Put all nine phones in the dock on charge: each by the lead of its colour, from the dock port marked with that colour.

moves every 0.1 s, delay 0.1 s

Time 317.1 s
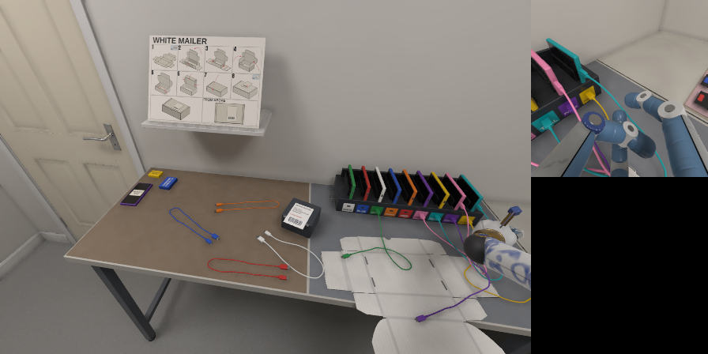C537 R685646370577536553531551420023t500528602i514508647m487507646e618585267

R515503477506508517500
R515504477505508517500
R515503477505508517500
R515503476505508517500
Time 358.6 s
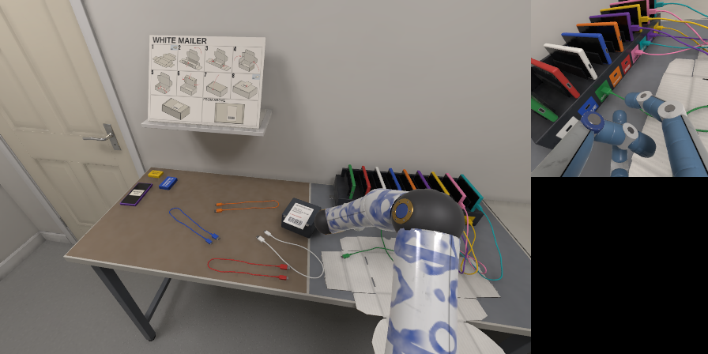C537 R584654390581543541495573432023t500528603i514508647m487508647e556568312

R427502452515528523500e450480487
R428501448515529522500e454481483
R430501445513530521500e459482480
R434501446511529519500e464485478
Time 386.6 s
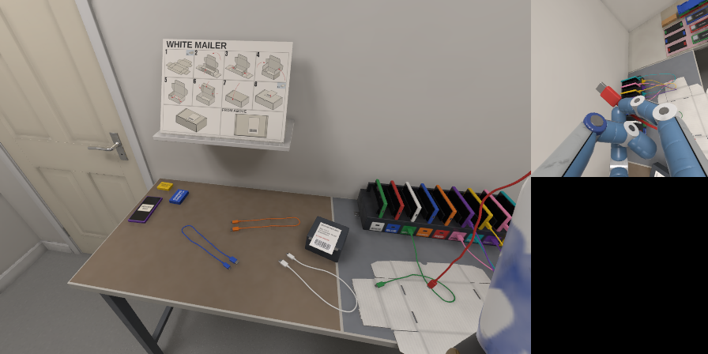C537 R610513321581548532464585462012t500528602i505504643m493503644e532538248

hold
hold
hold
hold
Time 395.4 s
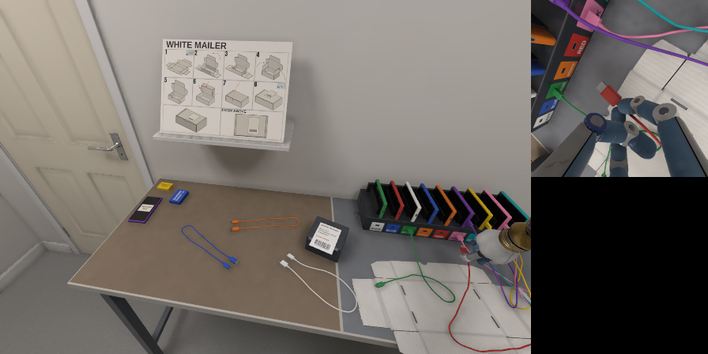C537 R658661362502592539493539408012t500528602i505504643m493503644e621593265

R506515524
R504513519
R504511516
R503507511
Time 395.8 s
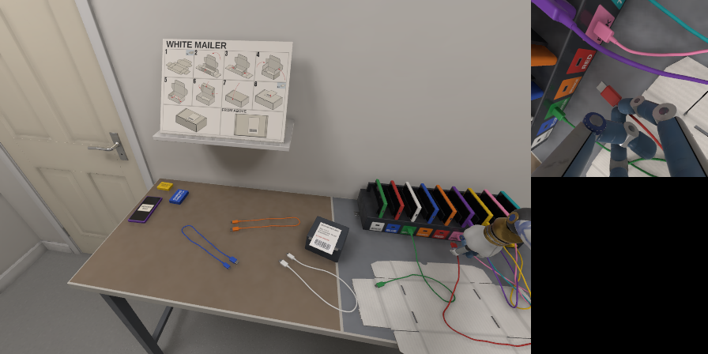C537 R660668372502592539493539408012t500528602i505504643m493503644e621600275

R502505507
R501502504
hold
hold
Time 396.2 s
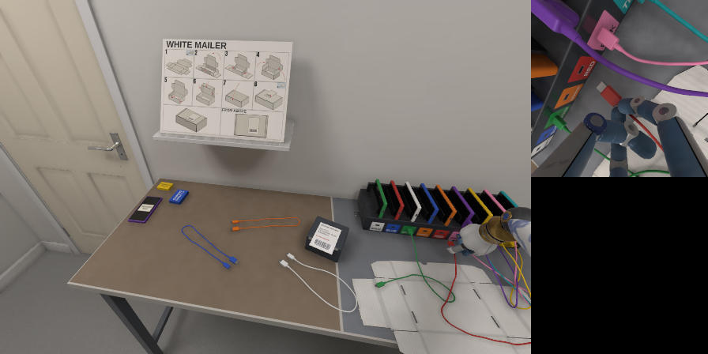C537 R660669373503592539493539408012t500528602i505504643m493503644e621602277

hold
hold
hold
hold
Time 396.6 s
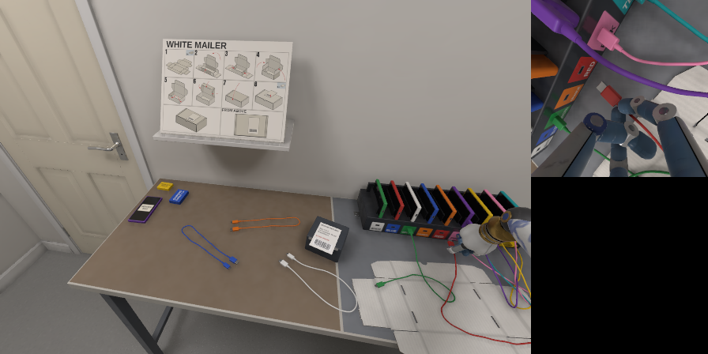C537 R660669373503592539493539408012t500528602i505504643m493503644e621602277

hold
R501499506500498500500
R502500511500497500500
R502501514500497500500
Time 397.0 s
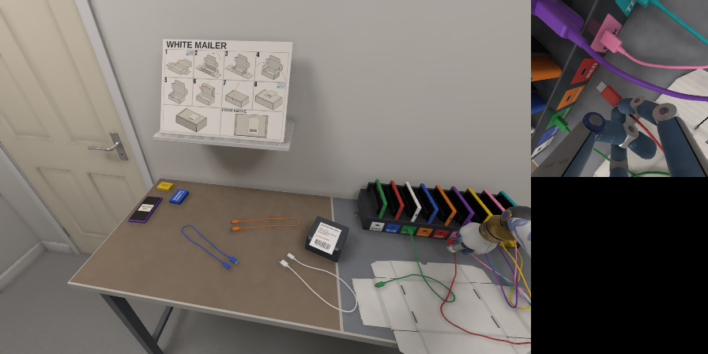C537 R661669376502592539496539408012t500528602i505504643m493503644e620604280

R503500514500497500500
R502500513500497500500
R501501513500497500500
R499503508500498500500
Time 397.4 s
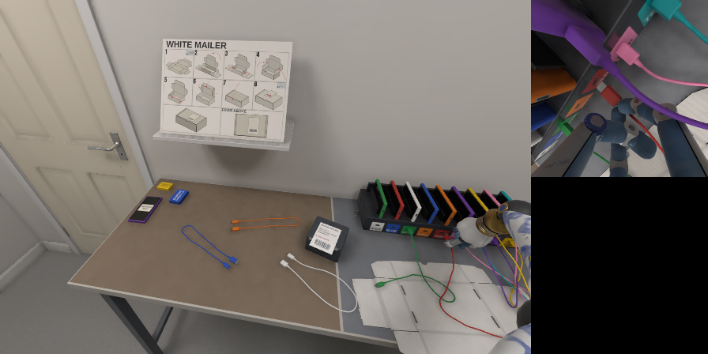C537 R661669381500592539499539408012t500528602i505504643m493503644e617608288

R498505504
R497505501
R497505501
R499502501
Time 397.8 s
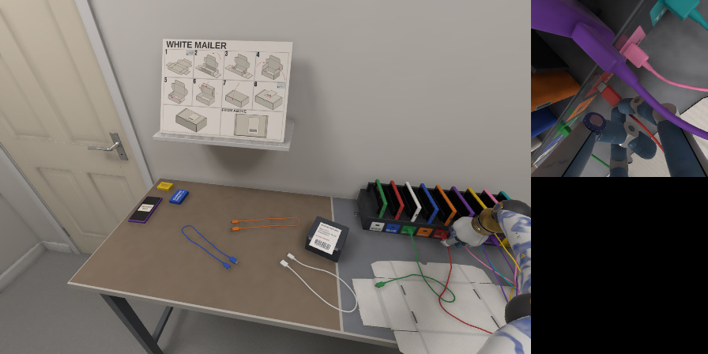C537 R660671382499592539500539408012t500528602i505504643m493503644e617610289

R501499501
R501497504
R501497507
R501499507
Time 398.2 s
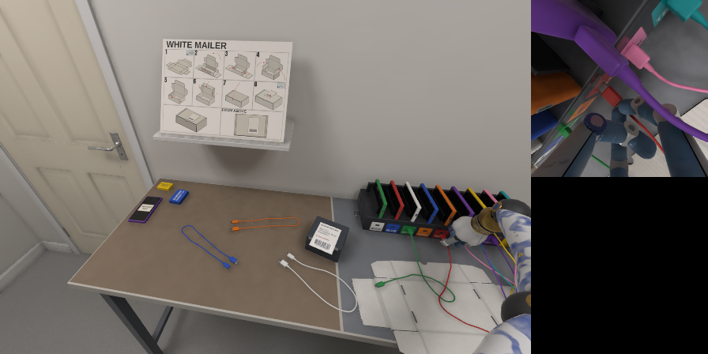C537 R661671384499592539500539408015t500528602i504507643m492505645e615610292

Rt500499497i491493493m508497496
hold
Rm509495495
hold
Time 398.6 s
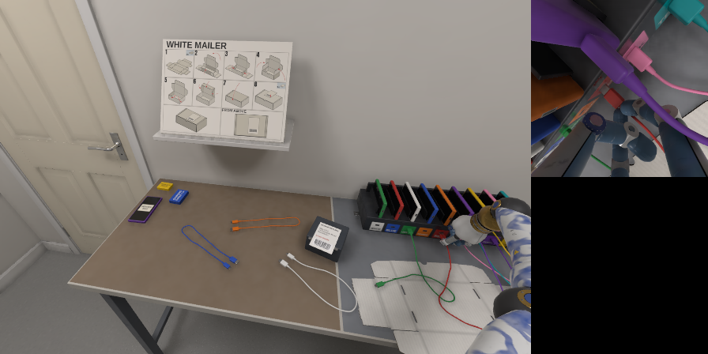C537 R661671384499592539500539408016t500527599i504508644m491507645e615611293

Rt500500501
Rm508495496
hold
hold
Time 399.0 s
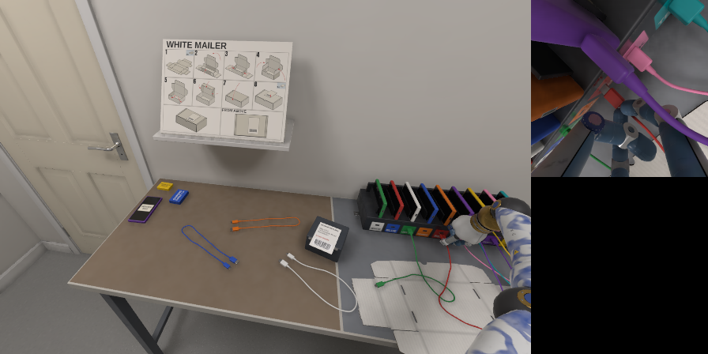C537 R661671384499592539500539408016t500527600i504508644m491507645e615611293

hold
hold
hold
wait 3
R499499501
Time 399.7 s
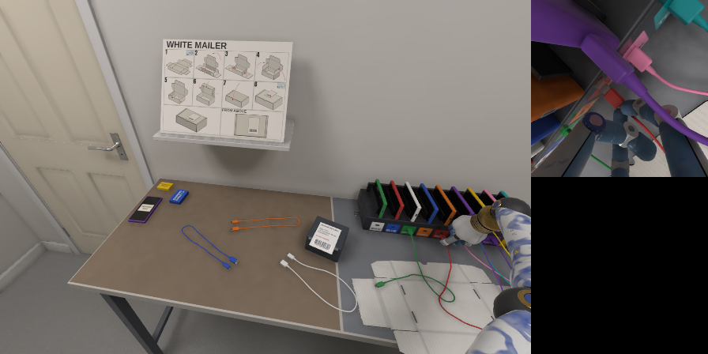C537 R661671384499592539500539408016t500528600i504508644m491507645e615611293

R498499498
R499498494
R501497491
R502496491t500501501i491496494m507500497
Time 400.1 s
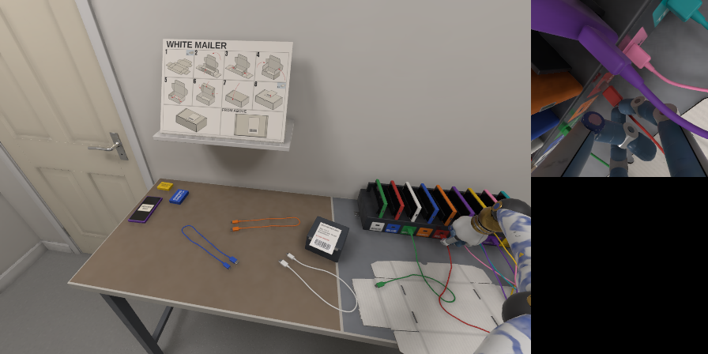C537 R661670382500592539500539408012t500527600i504504643m492501644e617609288

R502495493t500500499i491497494m507502497
R502496497
Rm507501498
Rm507500498
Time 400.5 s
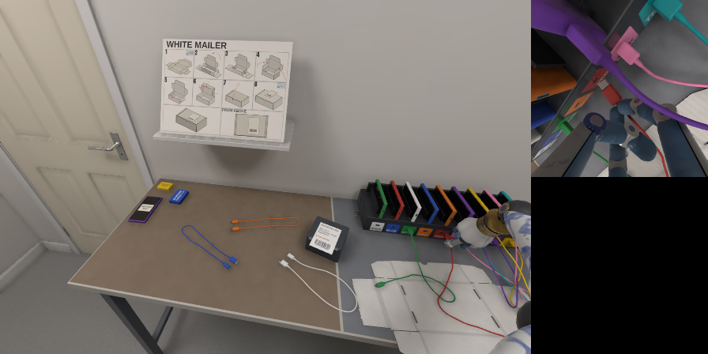C537 R661669380500592539500539408012t500528599i504504642m492501644e618608286

Ri492496494
hold
hold
R500500499501496501500
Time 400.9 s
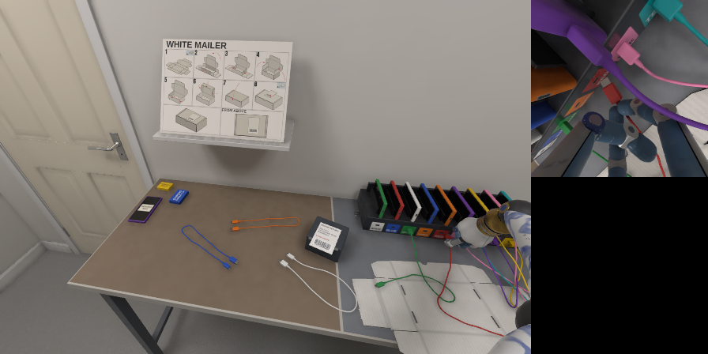C537 R661669380499592539500539408011t500527599i503504642m492500644e618608286

R501500499501493501500
R502499500501489501500
R502500500501486501500
R502500500501487501500
